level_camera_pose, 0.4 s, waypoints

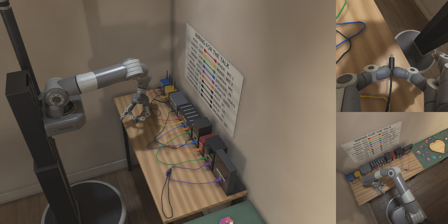R -211 1303 1487, -17 78 -60, -98 -10 15, 4, tips 0 -15 159, 30 97 176, 0 12 161, -30 108 170. Base. Camera 1382, -1 64 77, 100 1 0
R447826622483578440402490515004t500500500i500500500m500500500r500500500 B500500500

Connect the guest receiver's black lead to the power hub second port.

R459823632514578439407490466000t500517488i500497500m500474481
